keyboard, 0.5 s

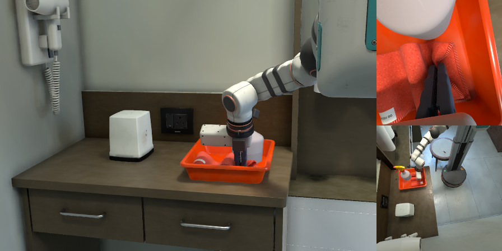R 132 391 1174, 8 93 37, 98 1 -22, 4. Camera 1204, -1 23 97, 100 3 0

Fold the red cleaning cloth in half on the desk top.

> d12 r1 s2 j1 z31
